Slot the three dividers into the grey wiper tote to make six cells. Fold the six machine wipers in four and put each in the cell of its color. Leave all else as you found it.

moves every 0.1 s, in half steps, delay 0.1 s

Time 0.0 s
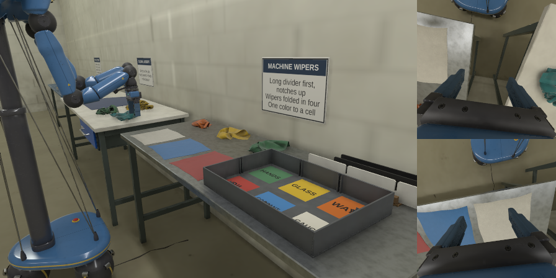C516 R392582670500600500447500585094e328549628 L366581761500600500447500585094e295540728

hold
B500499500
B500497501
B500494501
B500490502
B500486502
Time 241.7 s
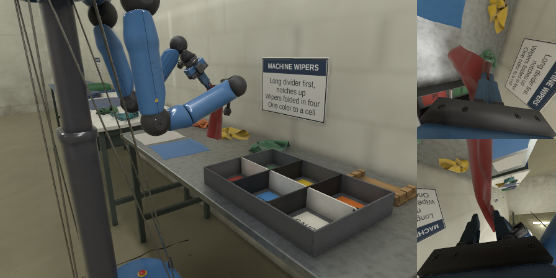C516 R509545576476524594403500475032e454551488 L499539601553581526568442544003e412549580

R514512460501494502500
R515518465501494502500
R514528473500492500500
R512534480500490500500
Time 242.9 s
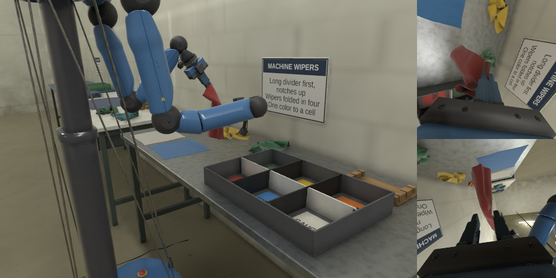C516 R517562565461523589408500460032e463550490 L499539601552581526568442544003e412549580

hold
hold
hold
hold
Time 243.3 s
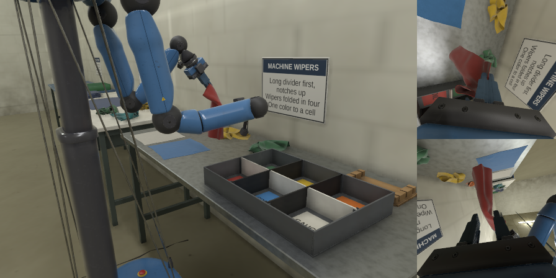C516 R517562565461523589409500460032e463550490 L499539601552581526568442544003e412549580

hold
hold
hold
hold
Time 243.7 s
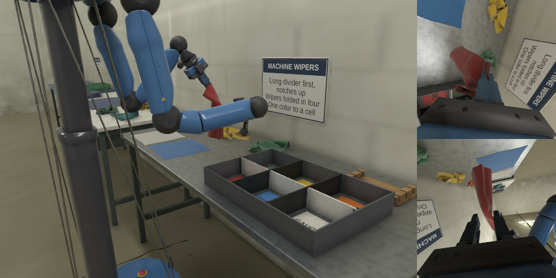C516 R517562565461523589408500460032e463550490 L499539601552581526568442544003e412549580

hold
hold
hold
hold
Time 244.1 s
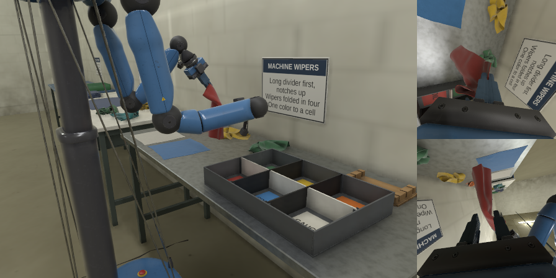C516 R517562565461523589408500460032e463550490 L499539601552581526568442544003e412549580

hold
hold
hold
hold
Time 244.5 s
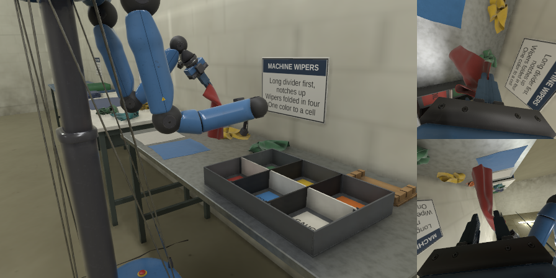C516 R517562565461523589408500460032e463550490 L499539601552581526568442544003e412549580

hold
hold
hold
R498498501500502500500 L500500503500496497500
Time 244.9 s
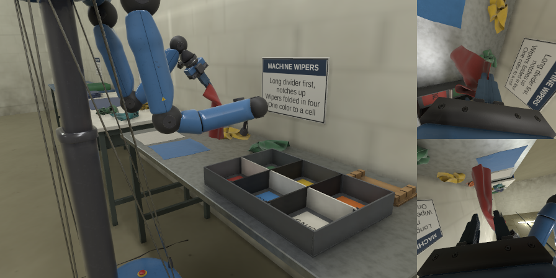C516 R517562565461523589408500460032e463550490 L499539601552581526568442544003e412549580

R495498504 L499500506500490497500
R493498508500504500500 L499502508497486497500
R493496508503508500500 L500502510496482495500
R492496509503510500500 L500504513497478493500
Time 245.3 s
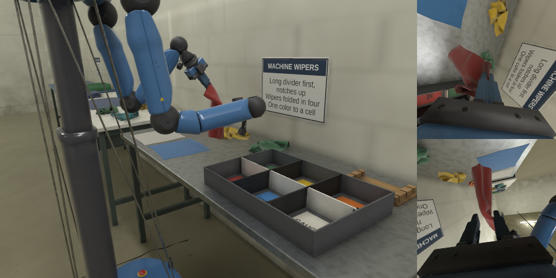C516 R516561566464523591407501463032e460550489 L499540602552580530562441551003e412549580

R489496512503510500500 L500504516497474493500
R489494514503510500500 L500504518497472493500
R489496514504512502500 L500502518497472493500
R490496513506512501500 L500504516497472493500
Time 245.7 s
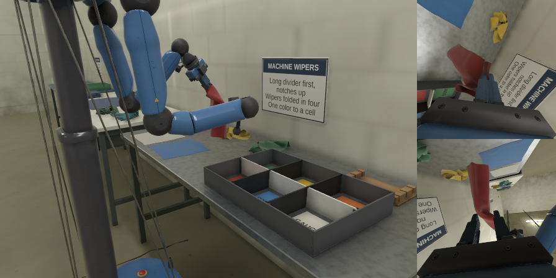C516 R514561569472520594404501471032e455551488 L499541606549578538547439564003e411549579

R489496512503510500500 L500504516495470491500
R490494513503510500500 L500504518495472491500
R490496513504512502500 L498504517497472493500
R489496512504512502500 L500504516495472494500
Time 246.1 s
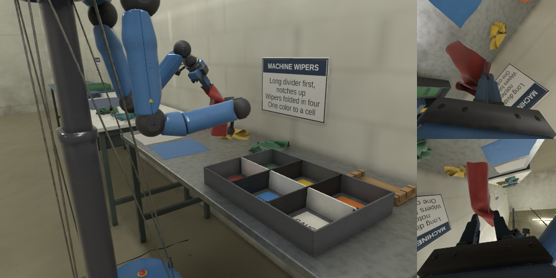C516 R511560572480518596402501479032e449551485 L499542610545577546527439575003e412549579

R489496512503512500500 L500504516495472494500
R490494513504510499500 L498504517497472493500
R489494512506510501500 L498504517495472491500
R489496512504512502500 L500504516495472491500
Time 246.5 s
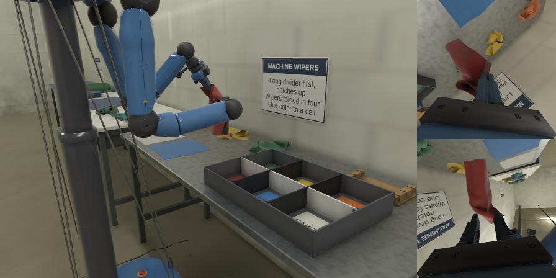C516 R509559575488515598401501487032e444550483 L499543614539576552507441581003e414549579

R489496512503512500500 L499504514497472493500
R490494513503510500500 L497504515497472493500
R489496512504510502500 L497506515495472494500
R489496512506512501500 L500504516495472494500
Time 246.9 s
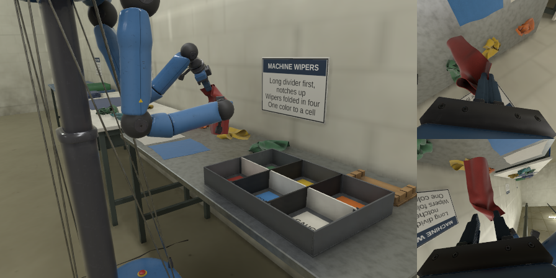C516 R507558578496512599400500496032e439550480 L498544617531576557486444582003e417548579

R489496512503512500500 L500504516497472493500
R492496509503510500500 L497504513497476493500
R492496506503508500500 L498504510498480494500
R495496507 L499502508497486497500
